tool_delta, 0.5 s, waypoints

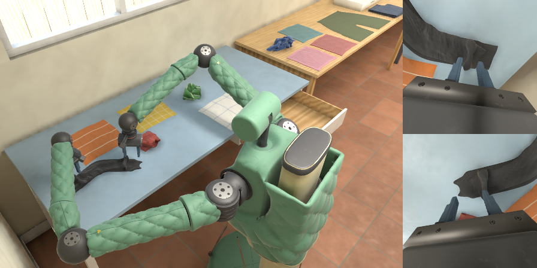R -359 1149 1161, -6 100 0, -100 -6 -2, 56. L -615 1160 1042, 0 100 0, -57 0 -82, 34. Base. Camera 2031, -1 66 75, 100 1 0

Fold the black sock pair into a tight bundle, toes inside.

R504520524501500499520 L501497514 B500500500
